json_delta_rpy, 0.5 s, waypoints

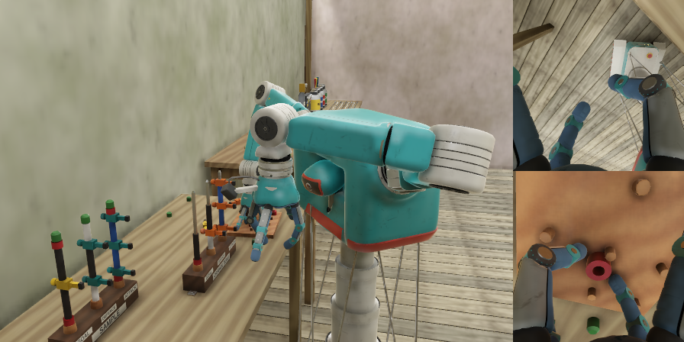R 159 -516 30, 0 0 -100, -57 82 0, 36, tips 0 -25 123, 96 0 109, 0 25 123, -92 0 112. L 389 361 367, 0 0 -100, 75 -66 0, 30, tips 0 22 123, 96 0 109, 0 -22 123, -96 0 108. Base. Camera 667 1101 728, -30 -91 -28, -95 32 -2

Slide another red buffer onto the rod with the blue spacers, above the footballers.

{"right": {"position": {"x": 0.1, "y": -0.3, "z": -0.2}, "rotation": {"roll": -0.1, "pitch": 0.5, "yaw": 0.0}, "grip": 0.15, "thumb": {"thumb_x": 0.0, "thumb_y": 9.8, "thumb_z": 0.0}, "index": {"index_x": -0.1, "index_y": 0.0, "index_z": 0.1}, "middle": {"middle_x": 0.0, "middle_y": -7.3, "middle_z": 0.1}, "ring": {"ring_x": -3.7, "ring_y": 0.0, "ring_z": -3.6}}, "left": {"position": {"x": 0.5, "y": 0.8, "z": -0.1}, "rotation": {"roll": -0.2, "pitch": -0.2, "yaw": 0.0}, "thumb": {"thumb_x": 0.0, "thumb_y": 0.1, "thumb_z": 0.0}, "index": {"index_x": 0.1, "index_y": 0.0, "index_z": -0.1}, "middle": {"middle_x": 0.0, "middle_y": -0.1, "middle_z": 0.0}, "ring": {"ring_x": -0.1, "ring_y": 0.0, "ring_z": -0.1}}, "base": {"forward": -1.1, "left": 0.0, "turn_left": 0.0}}
